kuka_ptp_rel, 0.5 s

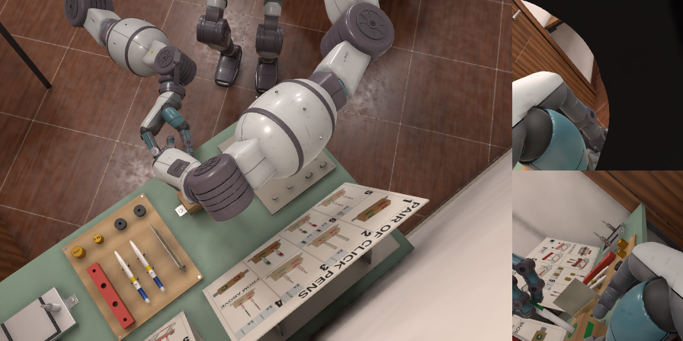R joints 65 30 -47 119 -27 -58 150, 800 -14 854, 73 68 -7, 68 -73 0, 12, tips 21 35 153, 23 81 155, 9 54 92. L joints 124 19 -69 53 112 -95 -73, 888 38 941, 0 1 -100, 36 93 0, 0, tips 21 -49 153, 34 -63 154, 9 -73 154. Torso joints 270. Base. Camera 1156 226 1838, -34 -5 -94, -17 99 0

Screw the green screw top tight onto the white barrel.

R: PTP_REL {A1 -1.58, A2 -0.68, A3 1.05, A4 0.32, A5 -1.62, A6 0.57, A7 -0.10}
L: PTP_REL {A1 0.07, A2 0.02, A3 0.02, A4 0.08, A5 0.01, A6 -0.02, A7 0.08}
L: GRIP(0.1)
